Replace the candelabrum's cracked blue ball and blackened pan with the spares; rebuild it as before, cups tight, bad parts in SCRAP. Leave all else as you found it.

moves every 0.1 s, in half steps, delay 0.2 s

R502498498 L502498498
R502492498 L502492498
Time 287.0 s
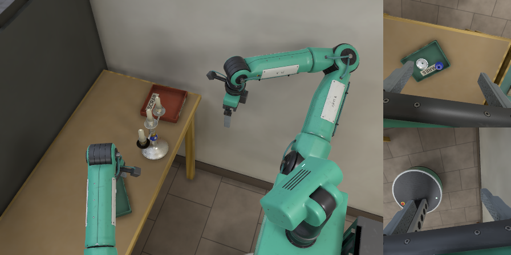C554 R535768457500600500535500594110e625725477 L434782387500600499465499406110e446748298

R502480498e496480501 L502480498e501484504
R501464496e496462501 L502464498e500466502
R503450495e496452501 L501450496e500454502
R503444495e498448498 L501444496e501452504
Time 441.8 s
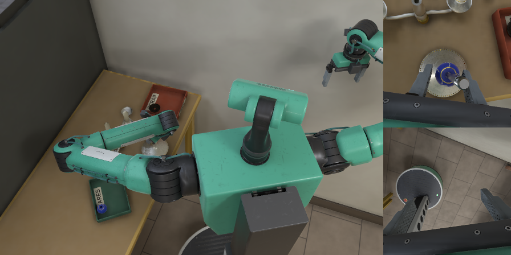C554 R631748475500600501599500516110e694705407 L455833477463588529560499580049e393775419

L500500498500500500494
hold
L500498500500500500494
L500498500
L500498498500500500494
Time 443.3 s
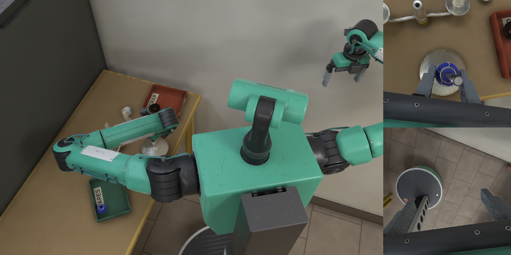C554 R631748475500600501599500516110e694705407 L455827477463588529560500580038e393773420

L499458496
L500458498
L498460498
L497460496
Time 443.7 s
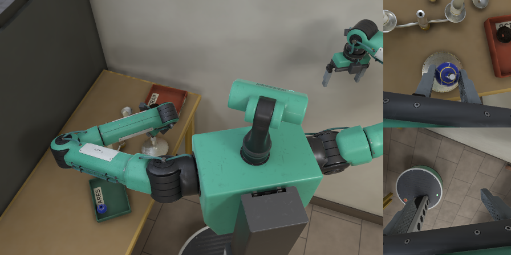C554 R631748475500600500599500516110e694705407 L455819477463588529560500580038e392769421

L500458498
L500458498
L499460496e497468509
L497460496e495456509
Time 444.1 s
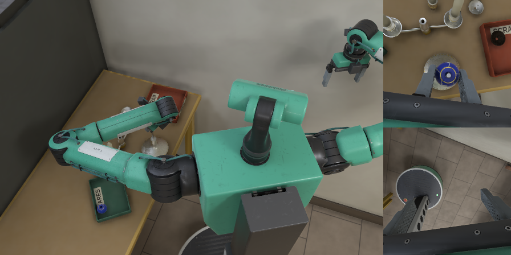C554 R631748475500600500599500516110e694705407 L455811477463588529560500580038e392766422

L498460498e497462509
L501464504e498464511
L501480522500502500500e505470517
L501502546500504500500e510486523
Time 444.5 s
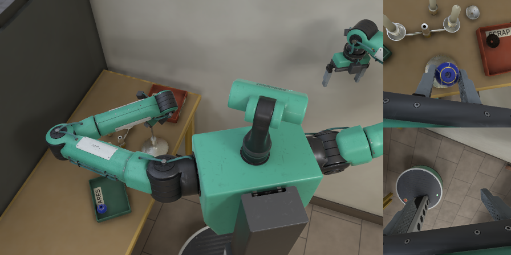C554 R631748475500600500599500516110e694705407 L455803477463588529560500580038e391758424

L502528579500506500500e518502534
L504550599500508500500
L505564609502508500500
L505572611502508500500
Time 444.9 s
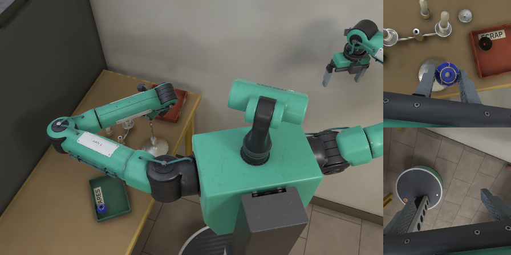C554 R631748475500600501599500516110e694706407 L455805489464588529563500578038e395757431

L505576609502510500500
L503578609502510500500
L503578609502510500500e548532547
L505580607502508500500e555530550
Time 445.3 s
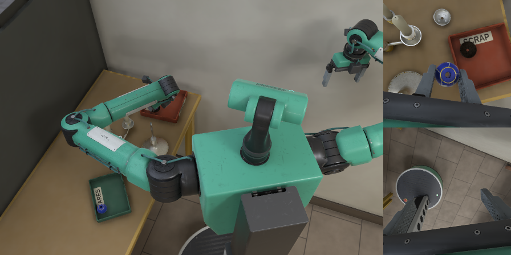C554 R631748475500600501599500516110e694706407 L456821513465588531567500574038e403765440

L506580604502508500500e560534549
L506578598502508500500e564536547
L503566585502510500500e557530538
L502556566502510500500e549526531
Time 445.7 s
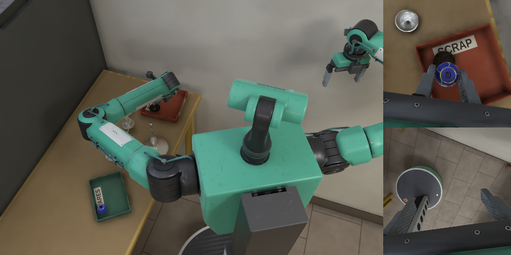C554 R631748475500600501599500516110e694705407 L457838535467588533571500570038e416771451

L501538544
L502524524502504500500
L502510510
hold
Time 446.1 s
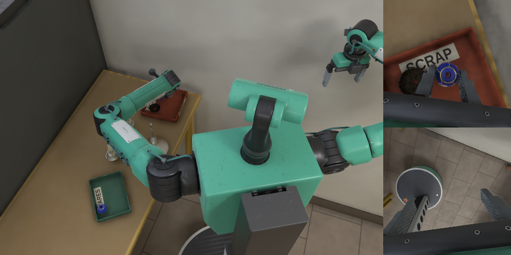C554 R631748475500600500599500516110e694706407 L458848548469588535575500566038e424775456

hold
hold
L498500498
L498502498
L500504498
